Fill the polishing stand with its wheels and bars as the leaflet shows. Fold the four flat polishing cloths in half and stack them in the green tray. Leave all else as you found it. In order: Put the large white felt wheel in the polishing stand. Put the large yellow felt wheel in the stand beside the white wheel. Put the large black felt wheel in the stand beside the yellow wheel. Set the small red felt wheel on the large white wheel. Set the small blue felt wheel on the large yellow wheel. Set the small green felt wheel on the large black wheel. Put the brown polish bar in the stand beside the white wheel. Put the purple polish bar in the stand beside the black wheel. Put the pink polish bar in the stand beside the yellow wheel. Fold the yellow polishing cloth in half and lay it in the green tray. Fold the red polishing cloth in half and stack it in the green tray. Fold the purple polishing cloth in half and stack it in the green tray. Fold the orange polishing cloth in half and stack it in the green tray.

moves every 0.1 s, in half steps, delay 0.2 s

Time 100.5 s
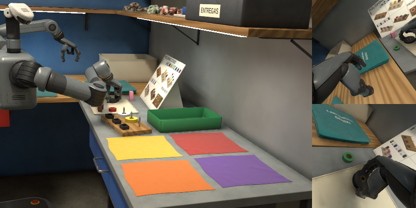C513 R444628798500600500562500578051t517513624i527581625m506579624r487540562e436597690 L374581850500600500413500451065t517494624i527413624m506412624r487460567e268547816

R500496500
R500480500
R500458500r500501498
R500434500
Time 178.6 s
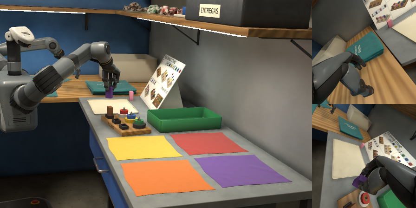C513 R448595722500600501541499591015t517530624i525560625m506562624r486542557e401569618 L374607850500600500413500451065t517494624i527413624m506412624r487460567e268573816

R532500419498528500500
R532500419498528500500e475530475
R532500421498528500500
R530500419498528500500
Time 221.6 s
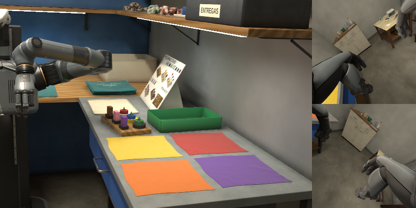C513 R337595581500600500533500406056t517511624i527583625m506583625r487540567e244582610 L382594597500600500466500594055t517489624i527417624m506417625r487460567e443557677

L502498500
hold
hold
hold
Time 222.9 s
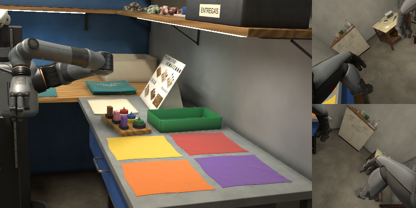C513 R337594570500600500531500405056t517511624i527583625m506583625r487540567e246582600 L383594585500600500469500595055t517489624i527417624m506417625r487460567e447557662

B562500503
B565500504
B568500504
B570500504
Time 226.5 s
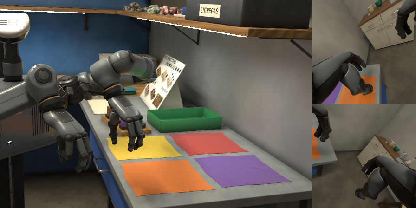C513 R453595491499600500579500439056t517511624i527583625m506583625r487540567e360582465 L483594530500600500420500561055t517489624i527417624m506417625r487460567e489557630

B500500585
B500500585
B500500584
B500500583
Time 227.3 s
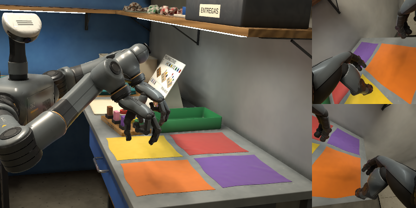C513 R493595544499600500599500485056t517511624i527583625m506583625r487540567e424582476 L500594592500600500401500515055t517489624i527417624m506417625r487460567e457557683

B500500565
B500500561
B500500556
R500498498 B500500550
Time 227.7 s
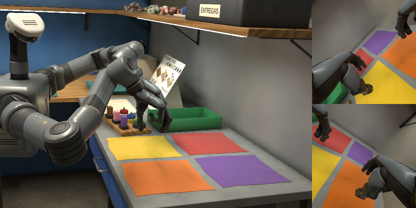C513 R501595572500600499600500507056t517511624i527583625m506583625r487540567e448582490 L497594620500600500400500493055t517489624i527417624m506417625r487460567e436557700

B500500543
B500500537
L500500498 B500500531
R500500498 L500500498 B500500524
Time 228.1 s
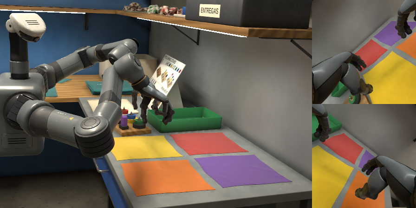C513 R503594592500600499598500522056t517511624i527583625m506583625r487540567e464582504 L492594640500600500403500478055t517489624i527417624m506417625r487460567e419557709

B500500517
R498500496 L500498496 B500500510
hold
L500500498
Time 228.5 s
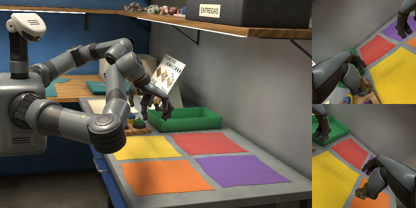C513 R503594602500600499596500530056t517511624i527583625m506583625r487540567e470582511 L488594649500600500405500470055t517489624i527417624m506417625r487460567e410557712

hold
hold
R500502500 L500502500
R496512500 L498512500
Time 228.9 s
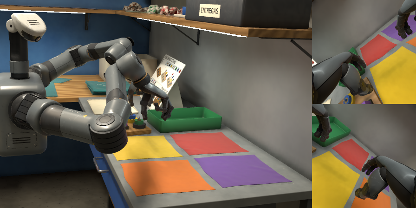C513 R503594603500600499595500530056t517511624i527583625m506583625r487540567e471582512 L488594649500600500405500470055t517489624i527417624m506417625r487460567e410557712

R494526499 L494526497
R492544499 L492544497
R490556499500502500500 L492556497500502500500
R490560497 L492562497
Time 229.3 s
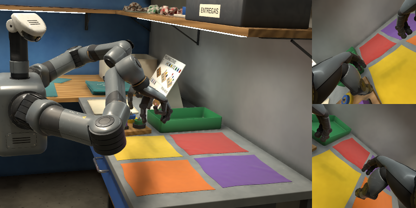C513 R502597603500600499595500530056t517511624i527583625m506583625r487540567e470583511 L487597649500600500405500470055t517489624i527417624m506417625r487460567e410558713

R492562499 L494562497
R494562499 L495562495
R494562501 L496562498
R496562500 L496562500
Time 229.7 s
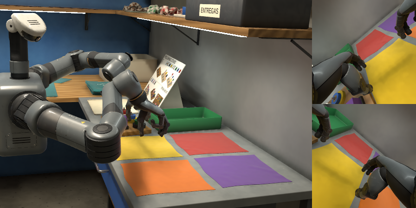C513 R500612602500600499596501529056t517511624i527583625m506583625r487540567e467588508 L486612648500600500404500471055t517489624i527417624m506417625r487460567e410563714

R498560500 L498560502
R500546500 L500546500
R500528500 L500528500
R500512500 L498512500
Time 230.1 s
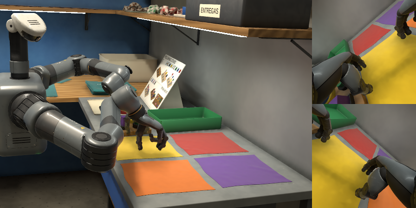C513 R499625602499600499596501530056t517511624i527583625m506583625r487540567e465593506 L485625648500600500404500471055t517489624i527417624m506417625r487460567e411568715

hold
L500500500
hold
R500500500
R500502500500502498500 L500502500
R500506498 L500504498
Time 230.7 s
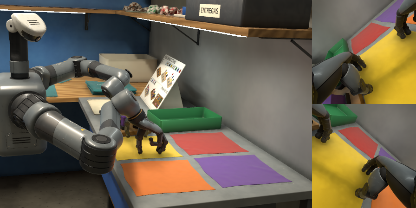C513 R499627602500600500596501530056t517511624i527583625m506583625r487540567e464595506 L485627648500600500404500471055t517489624i527417624m506417625r487460567e411570715

R498506498500500500500 L500506498
R500506500 L500506500
R500506500 L500506500
R500506500 L500506500
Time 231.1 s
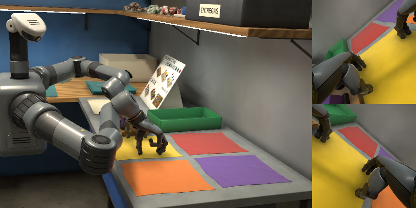C513 R499628602500600500596500529056t517511624i527583625m506583625r487540567e464596505 L485628648500600500404500471055t517489624i527417624m506417625r487460567e411570715

R500508500 L500506500
R500508500 L498508500
hold
hold
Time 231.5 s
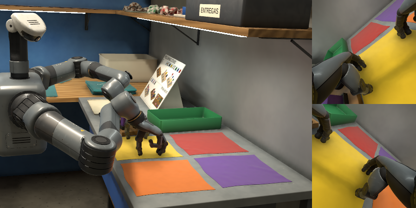C513 R499629602501600500596499529056t517510624i527583625m506583624r487540567e464596505 L485629648500600500404500471055t517489624i527417624m506417624r487460567e411570715

Lt499501500
Lt499502500
hold
Lm500501501
Rm500501501
hold
Rt500504500i500497500m500498500 Lt500498500i500503500m500503500
Rt500505500i500495500m500495500 Lt500495500i500505500m500505500
hold
R500508500t500505500i500495500 L500506502i500505500m500501500
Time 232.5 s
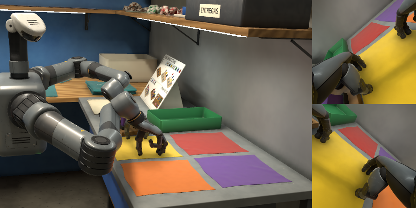C513 R499629602501600500596499529055t517511624i527582625m506583624r487540567e464596505 L485629648501600500404501471055t517489624i527419624m506417625r487460567e411570715

Ri500495500m500499500 Lt500495500i500505500
Rt500501500i500495500
Ri500495500 Lt500495500i500505500
Ri500495500m500499500 Li500504500m500501500
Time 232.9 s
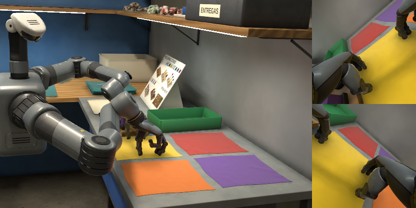C513 R499629602501600500596499529051t517511624i526575625m506582625r487540567e464596505 L485629648501600500404501471049t517487624i526425625m506416624r487460567e411570715

Ri500495500 Li500504500
Ri499494500 Lt500495500i500504500m500501500
Rt500501500 Li500504500
Rt500506500i500496499m500498500 Lt500499500i500504500m500500501
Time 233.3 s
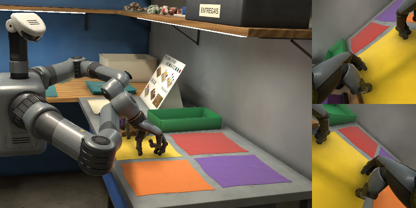C513 R499629602501600500596499529050t517511624i526573625m506582624r487540567e464596505 L485629648500600500404500471047t517486624i526430624m506416624r487460567e411570715

Rt501519497i499489497m500491498r500500498 Li500504500
Rt502531494i499484496m500486497r500500497 L502508500i500505500
Rt503535491i499483495m500484496 Li500505500
Rt503528492i499487496m500487497r500500497 Li500505500
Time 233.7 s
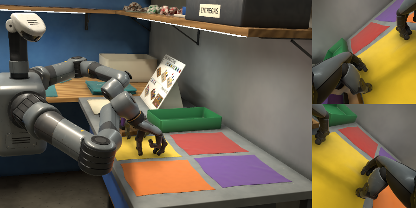C513 R499629602500600500596500529040t516515623i525566624m506577624r487540566e464596505 L485629648501600500404501471044t517486624i525434625m506416625r487460567e411570715

Rt502517495i499488497m500489498r500500497 Lt500499500i500505500
Ri499489498m500491499 L500506500i500505500m500499500
R502506498t502513496i499487497m500493499r500500497 Li499505500
Rt502515494i499485496m500492498 Li499505500
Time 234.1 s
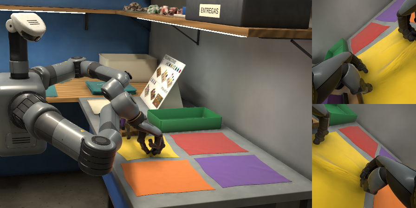C513 R499629602500600500596500529002t518541618i524556622m506563621r487540562e464596505 L485629648501600500404501471042t517487624i525439625m506417625r487460567e411570715

R500508498t502517493i499484495m500491497r500500497 Li499506500
Rt502518492i499483494m500491497r500501497 L500508500i499507499
Rt502520492i499482494m500491497 Lt500492499i500505498m500503500
Rt502521491i498482493m500491497 L498508500t501479496i499511495m500510498r500500498
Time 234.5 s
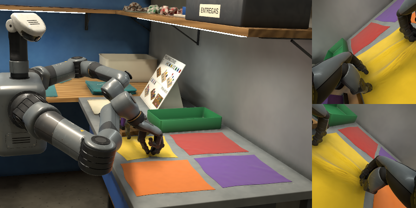C513 R499629603501600500596499529000t518541620i524554624m506558621r487540559e464596505 L485629648501600500404501471039t517486624i524444626m506416625r487460567e411570715

R498508498t503522490i498482492m500490496r500501499 Lt502468492i499517493m500516497r500500497
Rt503522490i498480492m500489495r500502499 Lt503469490i499516493m500518496
Lt502478492i499513495m500514497r500500497
R498508496i498479492 Lt503480493i499516494m500509498r500500497
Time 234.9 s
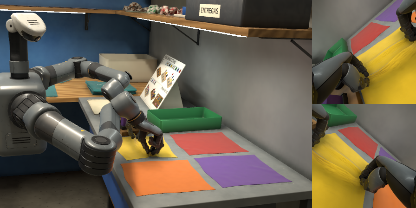C513 R499629603501600500596499529000t518542620i524553625m506557622r487541557e464596505 L485629648501600500404501471015t517469621i524453622m506423623r487460565e411570715

Rt503523490m500489495 L500506500t503480493m500506499
R498510498t503523489i498480491m500489495 L500508500i499516492m500506499r500500497
R498510498t503524489i498480491m500489495 Lt505484493m500506499
R498510498m500488494 Lt505483493r500500497
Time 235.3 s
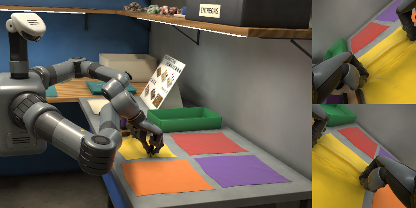C513 R499628603501600500596499529000t518542621i524551625m506555623r486543556e464596505 L485629648501600500404500471000t515458619i523454623m506439620r487460561e412571715

Lm500505499r500499497
R498508498t503524488
Lt506483493
L500506502r500499499
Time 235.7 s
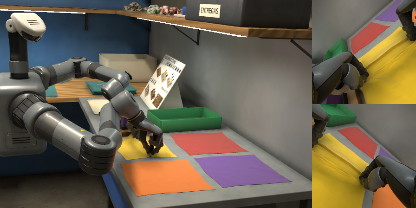C513 R499628603501600500596499529000t518543621i524551625m506554623r486543556e464596505 L485629648501600500404500471000t514457619i523453624m506440621r487459558e412571715

Lm500505498r500498499
R500508500 Lt506483492
hold
L500508502
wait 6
L500506502
hold
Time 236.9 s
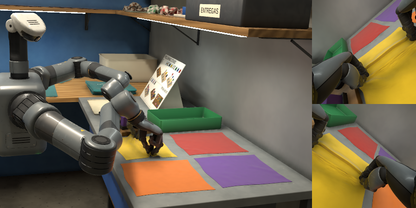C513 R499628603500600500596500529000t518543621i524551625m506554623r486543556e464596506 L485629648501600500404500471000t514456619i523453624m506440621r486457556e411571715

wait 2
R500504498 L502504502
R500498498 L502498502
R500492500 L500492502
R500486500 L500486502
R498478500 L500478500
R498472498 L500472500
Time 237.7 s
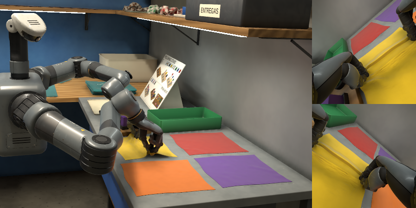C513 R499627602500600500596500529000t516544621i524550625m506551622r486543556e465595506 L485628648500600500404500471000t514456619i523453624m506441621r486457556e411570715

R500468498 L500468500
R500464500 L500466500
R500466500 L500466500
R500468500 L500468500
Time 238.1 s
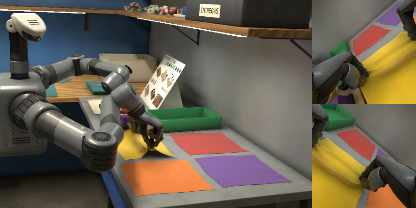C513 R499621602500600500596500529000t516544621i524550625m506551622r486543556e465593506 L485622648500600500404500471000t514456619i523453624m506441621r486457556e411568715

R500474500 L500474500
R498484500 L500484500
R500492500 L500492500
hold
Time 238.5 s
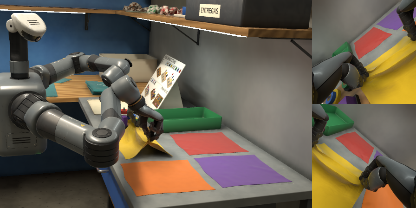C513 R499614602500600500596500529000t516544621i524550625m506551622r486543556e466591507 L485616648500600500404500471000t514456619i523453624m506441621r486457556e410565714

hold
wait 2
R498490500 L500490500
R498478500 L498478500
R500464502 L498462502
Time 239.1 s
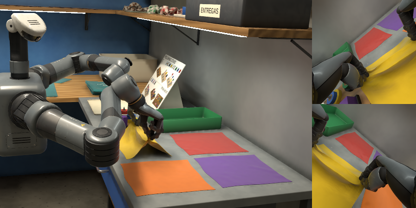C513 R499614602500600500596500529000t516544621i524550625m506551622r486543556e467591507 L485615648500600500404500471000t514456619i523453624m506441621r486457556e410565714

R500456502 L500452500
R500450500 L500446500
R500450500 L498448500502502500500
R498450500502498500500e507476509 L500448500m500505498
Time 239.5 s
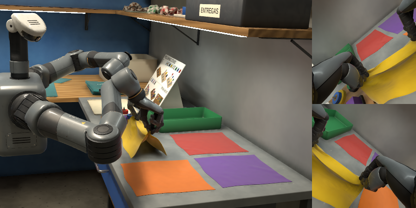C513 R499607602500600500596500529000t516544621i524550625m506551622r486543556e468588509 L485608648500600500404500470000t514456619i523453624m506441621r486457556e410562714

R498452500e504476502 L500450500
R500464498500500500500 L500460498
R500478498 L500476498
R500490500 L500490500
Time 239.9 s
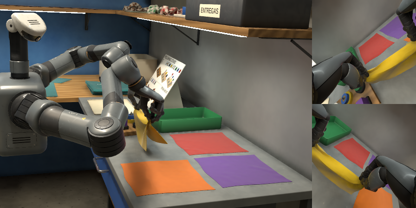C513 R499596602500600500596500530000t516544621i524550625m506551622r486543556e470583510 L485596648500600500404500471000t514456619i523453624m506441621r486457556e409558713

hold
hold
hold
hold
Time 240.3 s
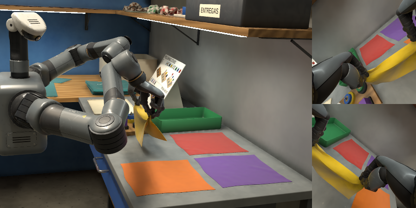C513 R499593602500600500596500529000t516544621i524550625m506551622r486543556e470582511 L485593648500600500404500471000t514456619i523453624m506441621r486457556e409556713

hold
hold
hold
hold
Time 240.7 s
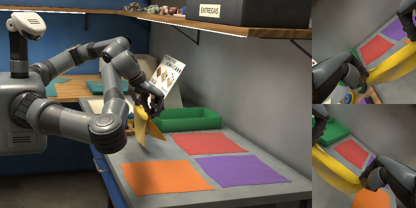C513 R499593602500600500596500529000t516544621i524550625m506551622r486543556e470582511 L485593648500600500404500471000t514456619i523453624m506441621r486457556e409556713

hold
hold
hold
R500500500
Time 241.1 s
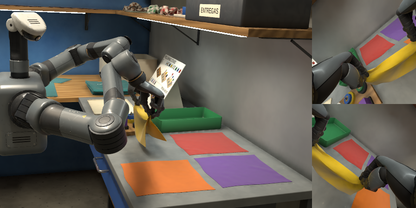C513 R499593602500600500596500529000t516544621i524550625m506551622r486543556e470582511 L485593648500600500404500471000t514456619i523453624m506441621r486457556e409557713

hold
hold
hold
hold
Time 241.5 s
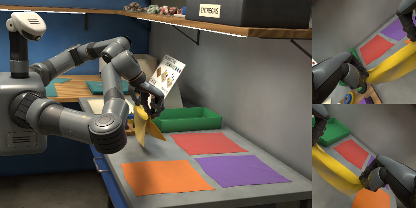C513 R499593602500600500596500529000t516544621i524550625m506551622r486543556e470582511 L485593648500600500404500471000t514456619i523453624m506441621r486457556e409557713

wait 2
B506500501
B519500501
B534500500
B547500500
B555500500
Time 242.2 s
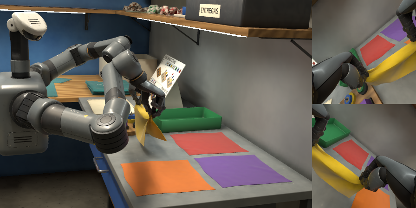C513 R501592603501600500596499529000t516544621i524550625m506551622r486543556e474582512 L487592648501600501404501471000t514456619i523453624m506441621r486457556e412556714

B557500500
B554500500
B547500501
B536500501
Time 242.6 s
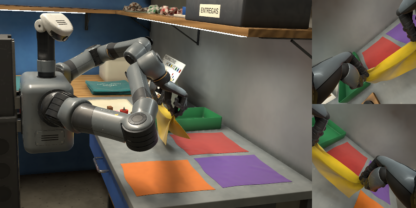C513 R523593611500600500596500529000t516544621i524550625m506551622r486543556e494582520 L510593657500600500404500471000t514456619i523453624m506441621r486457556e433557721

B522500500
hold
hold
hold
